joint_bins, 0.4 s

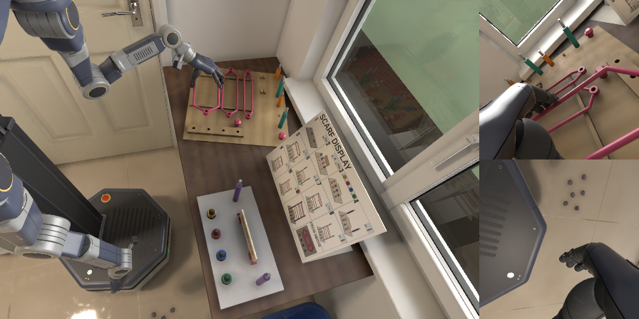R joints 73 1 -71 17 -13 -38 30, 66 -224 464, -81 12 -58, 50 -38 -78, 96, tips 15 -12 123, 21 106 124, 4 106 125, -13 107 122, -28 104 102. L joints 92 19 -59 95 38 -69 -32, 439 420 860, 7 0 -100, -100 1 -7, 96, tips 15 11 123, 21 -104 125, 3 -103 125, -13 -103 122, -27 -98 106. Torso joints 636. Base. Camera 439 -406 1656, 13 51 -85, 99 -5 12

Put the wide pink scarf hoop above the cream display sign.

128 128 128 128 128 128 128 255 128 128 128 128 128 128 128 128 128 128 128 128 128 128 128 101 98 114 173 67 114 188 226 128 128 128 128 128 128 128 128 128 128 128 128 128 128 128 128 128 128 128
